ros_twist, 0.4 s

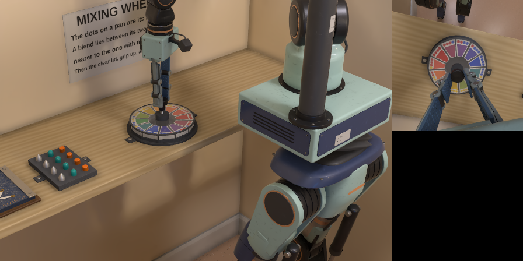R 401 144 96, 1 1 -100, -44 90 0, 30. Base. Camera -773 1053 861, 65 -57 -51, -66 -75 1

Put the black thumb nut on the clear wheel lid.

twist: {linear: {x: 0.000, y: 0.001, z: -0.014}, angular: {x: 0.00, y: -0.02, z: -0.01}}
gripper: {position: 0.022}
cmd_vel: {linear: {x: 0.000, y: 0.000}, angular: {z: 0.000}}
